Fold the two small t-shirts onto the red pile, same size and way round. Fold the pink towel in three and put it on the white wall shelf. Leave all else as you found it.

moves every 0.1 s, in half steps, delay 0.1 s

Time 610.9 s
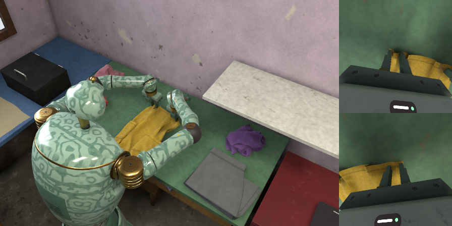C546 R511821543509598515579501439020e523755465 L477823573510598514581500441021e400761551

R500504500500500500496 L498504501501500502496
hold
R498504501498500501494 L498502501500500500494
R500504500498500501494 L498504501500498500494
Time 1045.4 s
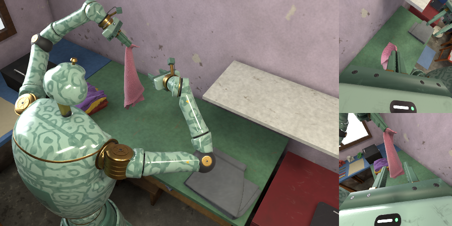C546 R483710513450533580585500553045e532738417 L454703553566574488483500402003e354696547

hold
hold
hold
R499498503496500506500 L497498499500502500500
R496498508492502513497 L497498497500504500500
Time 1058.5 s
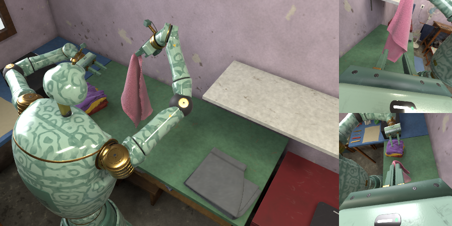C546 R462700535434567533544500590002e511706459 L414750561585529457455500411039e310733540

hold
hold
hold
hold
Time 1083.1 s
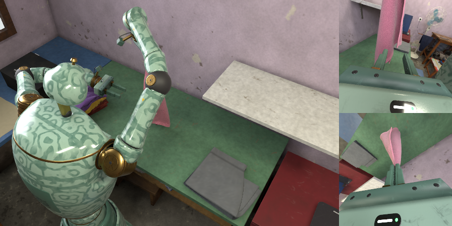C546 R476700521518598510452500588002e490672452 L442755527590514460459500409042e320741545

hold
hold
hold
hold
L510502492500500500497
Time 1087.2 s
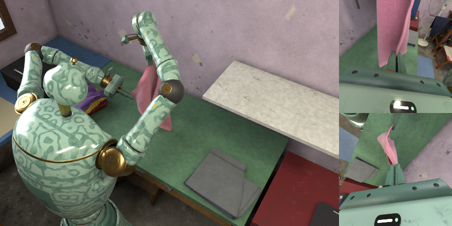C546 R478700517502598519473482595002e501677446 L454754520586539468460512409002e340710551

R506500487510520518500 L466472519518498517500
R506500487509520516500 L468470519521498519500
R504498486509520516500 L468466519521498519500e490414451
R504498486510518518500 L470466516518500517500e490424451
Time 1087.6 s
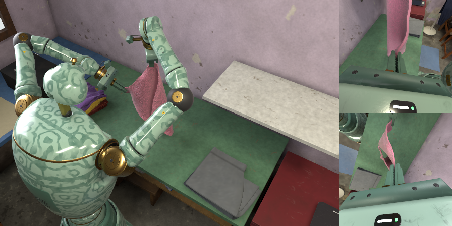C546 R479700514493596527490473596002e509682443 L447748525580555476460519411002e336692543

R504498486510518518500 L471464516518500517500e490436451
R504498486509518516500 L476462516520498517500e491444452
R505498488509518516500 L479460513520498517500e494454456
R505498488509520516500 L480458511520498517500e494462462
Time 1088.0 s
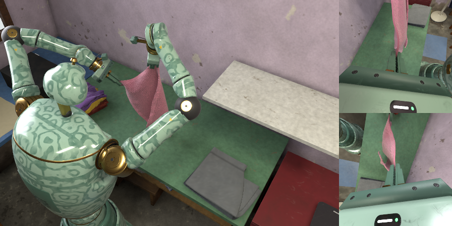C546 R480700511485592535508466594002e516688438 L441740529573567485458526413002e334677532

R505498488509520516500 L480458511518498517500e495468466
R504498486512518517500 L483454512518498517500e498472469
R504500486510518518500 L484452509518500517500e500478473
R506498486509518516500 L487448511520500517500e501482477
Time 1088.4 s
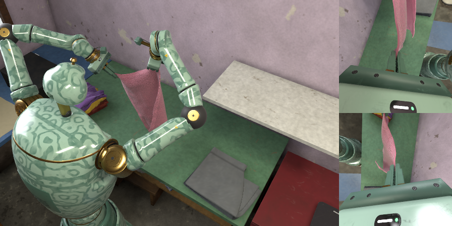C546 R481700508480587545526461588002e521694434 L437731532563577496455532417002e332670525

R506498486509518516500 L489442510520498517500e503486484
R505498484509516514500 L490432508516498516500e505490490
R506498481506514513500 L492426507514500512500e508492493
R506498481506512511500 L496426506512500511500e511494496
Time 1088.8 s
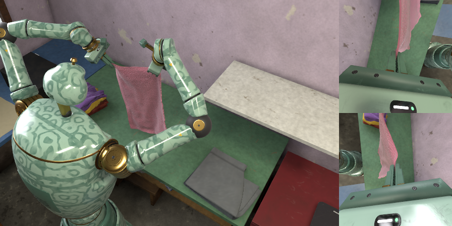C546 R483700505477581553541459581002e526700428 L434717534553584507452537421002e333667521

R505498484505512509500 L496432506511500509500e515494499
R505498488504508507500 L497446505509500508500e513498502
R503498491504506505500 L497462503506500504500e512500505
L498480501e505500503
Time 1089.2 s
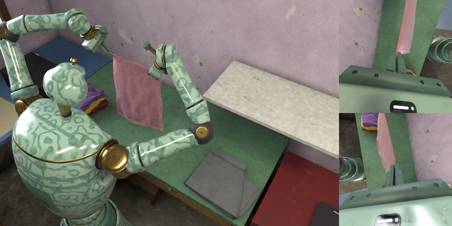C546 R484700502475578558549459577002e528704424 L434703536548587514449540424002e335666521

Le503500501
hold
hold
hold
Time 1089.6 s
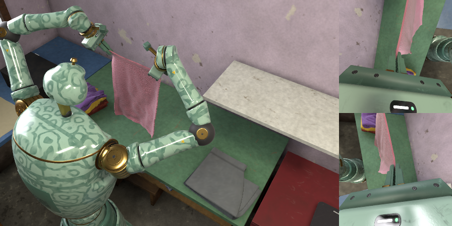C546 R484700502475577558551459576002e528704423 L434702536548587514449540424002e336666521

hold
hold
hold
hold
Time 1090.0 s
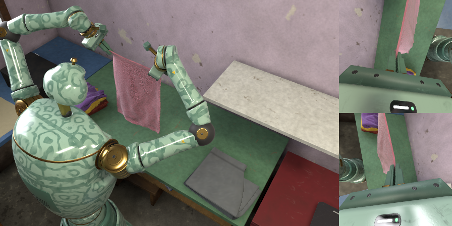C546 R484700502475577558551459576002e528704423 L434702536548587514449540424002e336666521

hold
hold
hold
hold
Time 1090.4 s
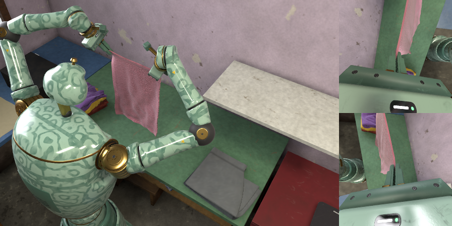C546 R484700502475577558551459576002e528704423 L434702536548587514449540424002e336666521

hold
hold
hold
hold
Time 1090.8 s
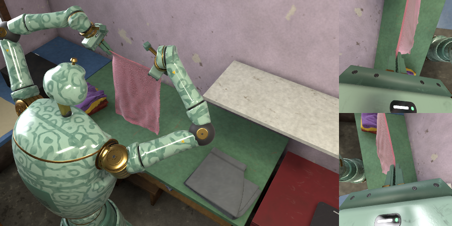C546 R484700502475577558551459576002e528704423 L434702536548587514449540424002e336666521

hold
hold
hold
hold
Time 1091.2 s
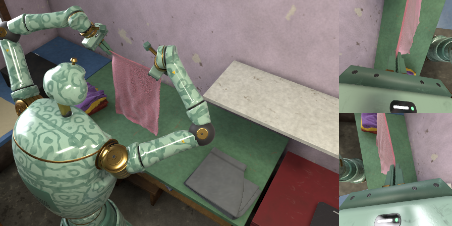C546 R484700502475577558551459576002e528704423 L434702536548587514449540424002e336666521

hold
hold
hold
hold
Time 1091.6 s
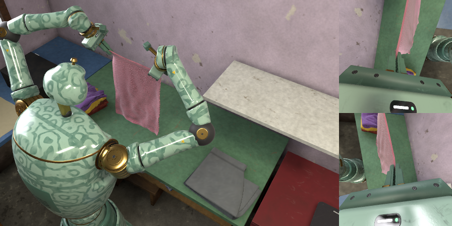C546 R484700502475577558551459576002e528704423 L434702536548587514449540424002e336666521

hold
hold
hold
hold
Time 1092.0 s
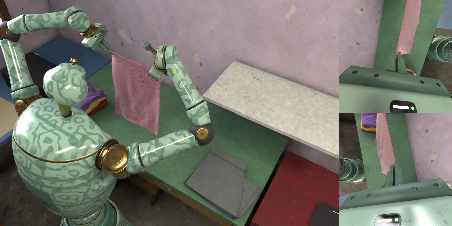C546 R484700502475577558551459576002e528704423 L434702536548587514449540424002e336666521

hold
hold
hold
hold
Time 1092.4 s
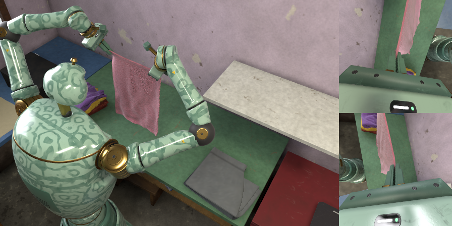C546 R484700502475577558551459576002e528704423 L434702536548587514449540424002e336666521

hold
hold
hold
B500504500
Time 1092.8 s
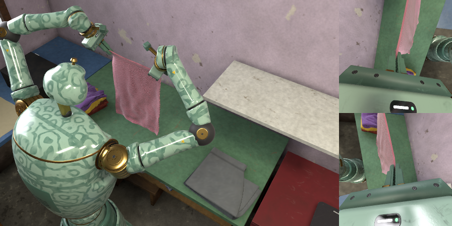C546 R484700502475577558551459576002e528704423 L434702536548587514449540424002e336666521

B500514500
L494500502500500500500 B500527500
B500535500
B500535501
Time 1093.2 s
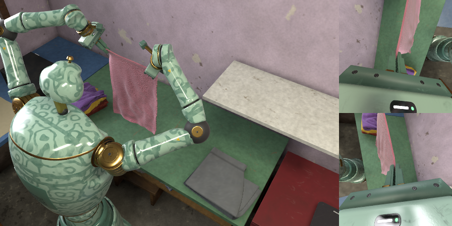C546 R478700506475577559551459576002e523704427 L428701540547587514449540424002e331666524

B500526501
B500512500
L508500493
hold
